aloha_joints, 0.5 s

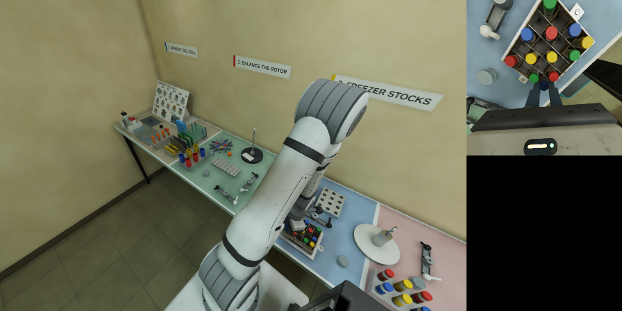R joints 97 33 139 1 8 35, 21 -335 845, 0 0 -100, -73 69 0, 17. Torso joints 542. Base. Camera -23 86 1581, 48 -57 -67, -76 -64 0
[1.688, 0.570, 2.432, 0.024, 0.140, 0.618, 0.15, 0.542, 0.000, 0.000, 0.000]

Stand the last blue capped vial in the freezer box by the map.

[1.689, 0.575, 2.433, 0.030, 0.131, 0.612, 0.24, 0.542, 0.000, 0.000, 0.000]
